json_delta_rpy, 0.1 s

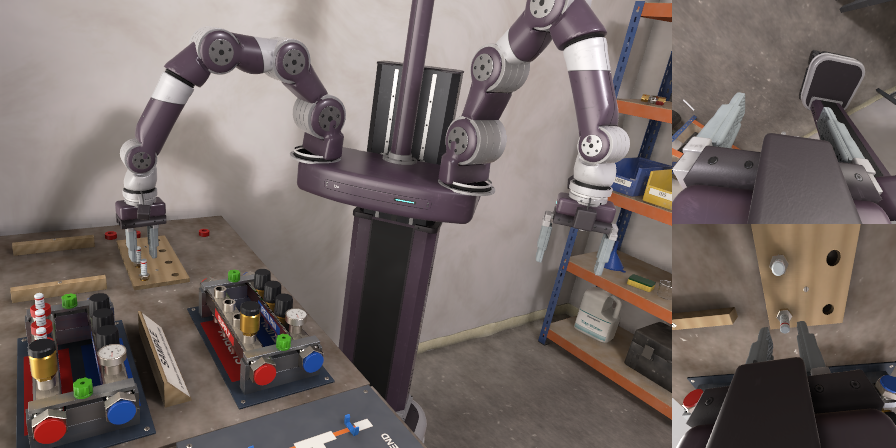R 389 -454 79, 0 0 -100, -82 57 0, 33. L 242 416 227, 0 0 -100, 0 -100 0, 94. Base. Camera 1235 276 600, -88 -30 -36, -35 93 10

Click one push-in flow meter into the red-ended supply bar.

{"right": {"position": {"x": -1.0, "y": -0.4, "z": -11.9}, "rotation": {"roll": -0.2, "pitch": -0.3, "yaw": -1.6}}}
